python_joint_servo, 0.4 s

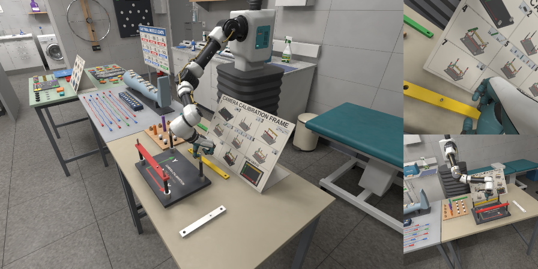R joints 5 51 72 87 -93 -105, 309 -480 849, 0 0 -100, 0 100 0, 21, tips 16 22 106, 17 72 108, 6 43 74, -10 40 66, -22 39 59. Torso joints 449. Base. Camera 1061 -827 1466, -78 35 -52, 43 90 -4
arm.servo_j([0.083, 0.889, 1.255, 1.517, -1.626, -1.839])
arm.gripper.move(0.021)
arm.move_thumb(0.016, 0.022, 0.106)
arm.move_index(0.017, 0.072, 0.108)
arm.move_middle(0.006, 0.043, 0.074)
arm.move_ring(-0.010, 0.040, 0.066)
arm.move_little(-0.022, 0.039, 0.059)
torso.move(0.449)
base.move(0.000, 0.000, 0.000)

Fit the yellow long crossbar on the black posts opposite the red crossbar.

arm.servo_j([0.143, 0.792, 1.224, 1.368, -1.758, -2.011])
arm.move_thumb(0.016, 0.021, 0.106)
arm.move_little(-0.021, 0.039, 0.059)
